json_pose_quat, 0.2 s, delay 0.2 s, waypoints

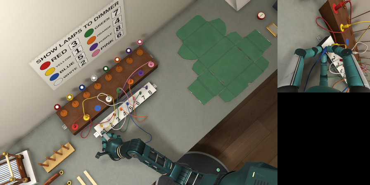R 590 -37 817, 70 -32 -63, -7 -92 39, 16, tips 0 -15 151, 15 9 152, -14 8 151. Base. Camera 352 89 2211, 13 -27 -96, -91 -41 0
{"arm": {"position": [0.590, -0.037, 0.817], "rotation": [0.195, 0.903, 0.044, 0.380], "gripper": 0.016, "thumb": [0.000, -0.015, 0.151], "index": [0.015, 0.009, 0.152], "middle": [-0.014, 0.008, 0.151]}, "base": [0.000, 0.000, 0.000]}

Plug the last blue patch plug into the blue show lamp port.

{"arm": {"position": [0.590, -0.037, 0.811], "rotation": [0.193, 0.905, 0.045, 0.378], "gripper": 0.012, "thumb": [0.000, -0.011, 0.152], "index": [0.017, 0.009, 0.152], "middle": [-0.010, 0.006, 0.152]}}
